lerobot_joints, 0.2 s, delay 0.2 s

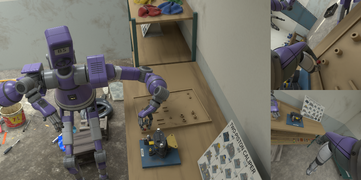R joints 130 42 -65 111 -88 81 -156, 481 -54 1089, 0 1 -100, 67 74 1, 96, tips 15 -12 123, 21 106 124, 4 106 125, -13 107 122. L joints -12 61 50 109 112 -82 -97, 344 414 850, 34 -3 -94, -6 100 -5, 10, tips 15 -29 124, 15 -65 125, 6 -44 74, -10 -40 66. Torso joints 344. Base. Camera 1687 238 2014, -83 8 -55, 15 99 -7
{"right_j1.pos": 130.0, "right_j2.pos": 42.2, "right_j3.pos": -65.3, "right_j4.pos": 111.2, "right_j5.pos": -88.2, "right_j6.pos": 81.3, "right_j7.pos": -155.7, "right_grip.pos": 100, "right_thumb_x.pos": 15.0, "right_thumb_y.pos": -12.0, "right_thumb_z.pos": 123.1, "right_index_x.pos": 21.1, "right_index_y.pos": 105.6, "right_index_z.pos": 124.2, "right_middle_x.pos": 4.0, "right_middle_y.pos": 106.3, "right_middle_z.pos": 125.3, "right_ring_x.pos": -12.5, "right_ring_y.pos": 106.7, "right_ring_z.pos": 121.6, "left_j1.pos": -11.6, "left_j2.pos": 61.2, "left_j3.pos": 50.1, "left_j4.pos": 108.5, "left_j5.pos": 111.9, "left_j6.pos": -81.6, "left_j7.pos": -97.1, "left_grip.pos": 10, "left_thumb_x.pos": 15.2, "left_thumb_y.pos": -29.4, "left_thumb_z.pos": 124.0, "left_index_x.pos": 15.5, "left_index_y.pos": -64.6, "left_index_z.pos": 125.2, "left_middle_x.pos": 6.2, "left_middle_y.pos": -44.0, "left_middle_z.pos": 73.5, "left_ring_x.pos": -10.2, "left_ring_y.pos": -40.5, "left_ring_z.pos": 65.7, "t1.pos": 343.6, "forward.pos": 0.0, "left.pos": 0.0, "turn_left.pos": 0.0}

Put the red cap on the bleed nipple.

{"right_j1.pos": 130.0, "right_j2.pos": 42.2, "right_j3.pos": -65.3, "right_j4.pos": 111.2, "right_j5.pos": -88.2, "right_j6.pos": 81.3, "right_j7.pos": -155.7, "right_grip.pos": 100, "right_thumb_x.pos": 14.9, "right_thumb_y.pos": -12.0, "right_thumb_z.pos": 123.1, "right_index_x.pos": 21.1, "right_index_y.pos": 105.6, "right_index_z.pos": 124.2, "right_middle_x.pos": 3.9, "right_middle_y.pos": 106.3, "right_middle_z.pos": 125.3, "right_ring_x.pos": -12.6, "right_ring_y.pos": 106.7, "right_ring_z.pos": 121.6, "left_j1.pos": -11.6, "left_j2.pos": 60.8, "left_j3.pos": 50.9, "left_j4.pos": 107.1, "left_j5.pos": 112.1, "left_j6.pos": -83.0, "left_j7.pos": -98.4, "left_grip.pos": 10, "left_thumb_x.pos": 15.0, "left_thumb_y.pos": -29.2, "left_thumb_z.pos": 124.0, "left_index_x.pos": 15.4, "left_index_y.pos": -64.4, "left_index_z.pos": 125.1, "left_middle_x.pos": 6.3, "left_middle_y.pos": -44.1, "left_middle_z.pos": 73.4, "left_ring_x.pos": -10.2, "left_ring_y.pos": -40.2, "left_ring_z.pos": 65.2, "t1.pos": 343.7, "forward.pos": 0.0, "left.pos": 0.0, "turn_left.pos": 0.0}
